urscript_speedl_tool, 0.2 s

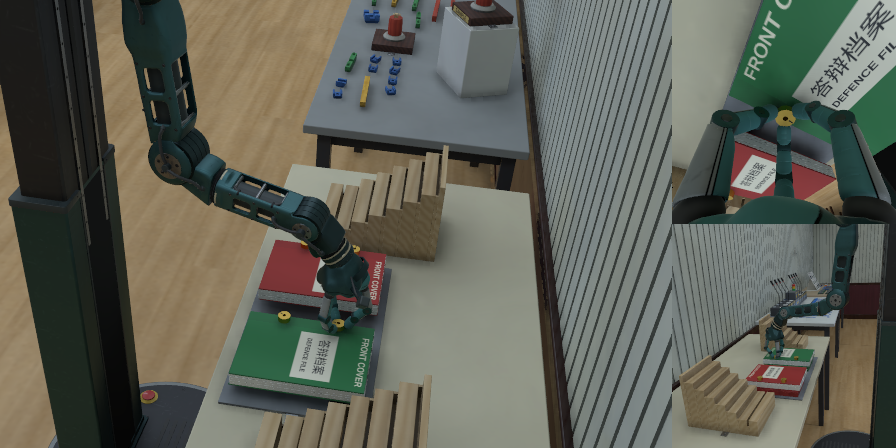R 69 1082 1227, 0 100 0, -99 0 13, 20, tips 0 -17 151, 17 10 152, -15 9 151. Base. Camera 1900, 3 57 82, 100 -6 0

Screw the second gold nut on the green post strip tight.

speedl(in_tool([0.001, 0.001, -0.003, 0.00, -0.01, -1.06]), a=5)
rq_move(216)
set_thumb([0.000, -0.013, 0.003])
set_index([0.013, 0.009, 0.004])
set_middle([-0.008, 0.005, 0.003])
set_base([0.000, 0.000, 0.00])
